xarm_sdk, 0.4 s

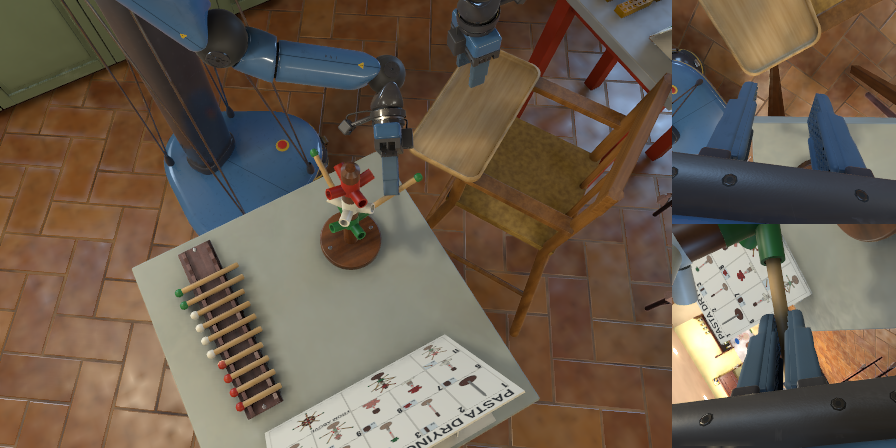R 613 -132 948, 50 -78 -39, -6 42 -91, 9. L 642 117 1053, 11 7 -99, 76 -65 3, 44. Base. Camera 764 -556 1859, -21 31 -93, 86 50 -3
right.set_servo_cartesian([613.4, -131.9, 947.6, -113.3, 9.5, -151.4])
right.set_gripper_position(86)
left.set_servo_cartesian([642.5, 117.4, 1052.6, 178.0, -7.0, 50.0])
left.set_gripper_position(394)
base.move(0.0, 0.0, 0.0)

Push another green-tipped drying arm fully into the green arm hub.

right.set_servo_cartesian([610.6, -135.9, 946.2, -113.3, 9.6, -151.4])
right.set_gripper_position(185)
left.set_servo_cartesian([642.4, 117.0, 1052.5, 178.0, -7.0, 50.0])
base.move(0.1, 0.2, 0.0)
